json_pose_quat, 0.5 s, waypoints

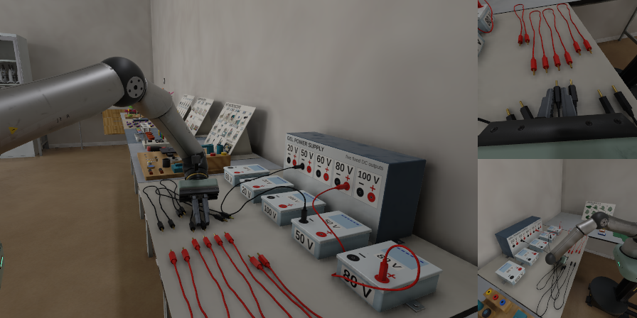R 560 127 16, -25 -75 -61, -95 32 0, 13. Base. Camera 236 -508 375, 55 80 -25, 83 -56 3
{"arm": {"position": [0.560, 0.127, 0.016], "rotation": [0.357, 0.525, -0.728, 0.258], "gripper": 0.013}, "base": [0.000, 0.000, 0.000]}

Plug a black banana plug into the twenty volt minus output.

{"arm": {"position": [0.570, 0.129, 0.045], "rotation": [0.338, 0.548, -0.717, 0.267], "gripper": 0.000}}
